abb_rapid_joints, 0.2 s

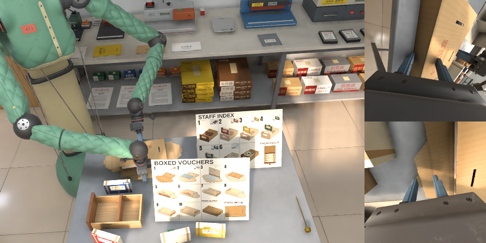R joints 56 4 -79 57 -121 78 168, 836 131 23, -4 2 -100, -91 42 5, 38. L joints 13 47 -49 111 -161 47 123, 653 216 33, 58 -27 -77, 70 -32 64, 55. Torso joints 912. Base. Camera 1770 -182 1372, -60 36 -72, 56 83 -5
T_ROB_R: MoveAbsJ [55.7,4.1,-79.1,57.2,-121.0,78.4,167.5], vmax, fine, tool0;
T_ROB_R: g_MoveTo 38.0;
T_ROB_L: MoveAbsJ [12.7,47.3,-48.6,111.4,-160.6,47.3,122.9], vmax, fine, tool0;
T_ROB_L: g_MoveTo 54.9;
Set_torso [911.8];
Set_base [0.0,0.0,0.0];

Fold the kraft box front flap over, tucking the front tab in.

T_ROB_R: MoveAbsJ [55.3,4.0,-79.1,57.2,-120.8,78.3,167.5], vmax, fine, tool0;
T_ROB_R: g_MoveTo 35.9;
T_ROB_L: MoveAbsJ [12.7,47.2,-48.6,111.3,-160.7,47.0,122.9], vmax, fine, tool0;
T_ROB_L: g_MoveTo 53.8;
